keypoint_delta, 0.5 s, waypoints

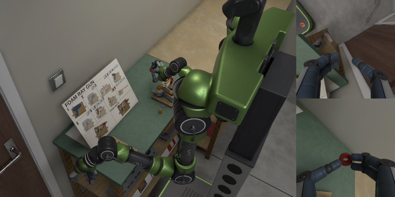R 61 1153 1316, -54 40 74, 17 -81 56, 19, tips 0 -17 129, 12 19 131, -12 18 130. L -249 1145 593, -25 97 3, -89 -22 -39, 30, tips 0 24 146, 12 -24 146, -12 -23 146. Base. Camera 1281, 2 73 68, 100 -3 0

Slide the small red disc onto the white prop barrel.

R496472499573563479613605473t500502499i500497499m500500500 L500500500496499498505501501t500500500i500499500m500500500 B500500500
